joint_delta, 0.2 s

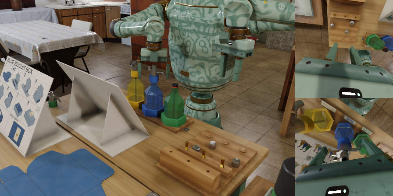R joints 84 8 -81 104 121 -124 -92, 387 32 196, 1 0 -100, -75 66 -1, 110. L joints 142 81 -123 116 141 -119 74, 391 410 307, 1 -1 -100, 0 -100 1, 39. Torso joints 314. Base. Camera 1096 867 590, -57 -71 -42, -78 63 1

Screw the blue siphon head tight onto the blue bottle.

R463497536503507442247500 B500500500
